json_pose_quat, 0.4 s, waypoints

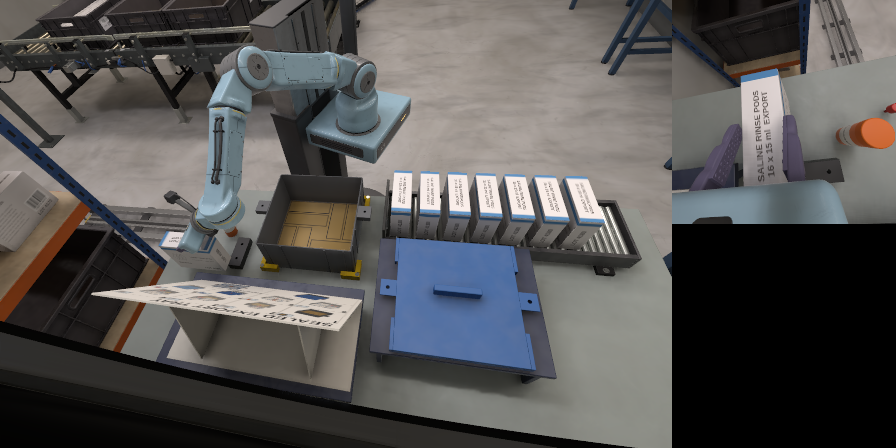R -84 -679 168, -74 -28 -62, -37 93 2, 48. Base. Camera 569 -849 813, -38 46 -80, 85 51 -12
{"arm": {"position": [-0.084, -0.679, 0.168], "rotation": [0.431, 0.173, -0.883, 0.074], "gripper": 0.048}, "base": [0.000, 0.000, 0.000]}

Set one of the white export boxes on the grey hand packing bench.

{"arm": {"position": [-0.127, -0.674, 0.144], "rotation": [0.431, 0.162, -0.884, 0.087], "gripper": 0.039}}
